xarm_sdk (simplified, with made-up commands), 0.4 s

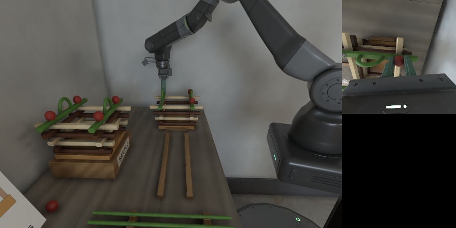R 668 -218 146, 0 0 -100, 45 -89 0, 24. Base. Camera 331 597 397, 31 -86 -40, -94 -34 -1
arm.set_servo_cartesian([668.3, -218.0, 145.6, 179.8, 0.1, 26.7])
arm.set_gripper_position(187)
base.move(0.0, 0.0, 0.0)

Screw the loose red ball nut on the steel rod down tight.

arm.set_servo_cartesian([667.5, -218.0, 144.6, 179.9, -0.1, -26.0])
arm.set_gripper_position(107)
